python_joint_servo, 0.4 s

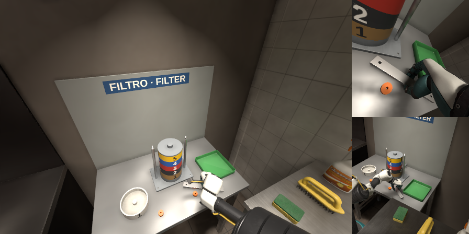R joints -23 35 99 -1 -54 66, 315 -479 27, 0 0 -100, 71 -71 0, 22, tips 16 28 124, 23 65 125, 7 65 125, -10 43 56, -22 42 51. Torso joints 444. Base. Camera 60 -63 790, 66 -54 -52, -63 -78 0
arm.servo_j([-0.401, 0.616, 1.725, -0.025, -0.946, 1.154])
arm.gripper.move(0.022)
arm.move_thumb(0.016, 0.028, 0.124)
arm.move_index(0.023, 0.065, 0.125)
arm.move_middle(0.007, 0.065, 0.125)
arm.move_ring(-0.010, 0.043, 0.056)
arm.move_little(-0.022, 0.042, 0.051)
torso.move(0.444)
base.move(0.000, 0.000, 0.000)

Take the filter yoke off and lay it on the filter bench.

arm.servo_j([-0.396, 0.596, 1.699, -0.041, -0.923, 1.149])
arm.gripper.move(0.007)
arm.move_thumb(0.018, 0.055, 0.115)
arm.move_index(0.022, 0.052, 0.121)
arm.move_middle(0.006, 0.052, 0.120)
